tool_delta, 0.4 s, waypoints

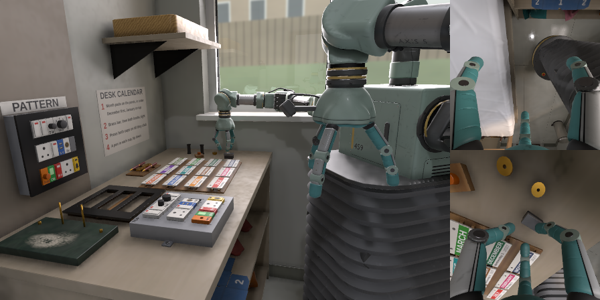R -6 339 1389, 0 100 -1, 97 0 -25, 40, tips 0 -28 147, 24 14 146, -24 14 146. L 192 170 473, 0 100 0, -26 0 97, 142, tips 0 82 147, 71 -41 147, -71 -41 147. Base. Camera 398, -1 24 97, 100 3 0

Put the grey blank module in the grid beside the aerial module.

R521501504500501508501t500500500i500500501m499500501 L500499500500500500500 B500500500
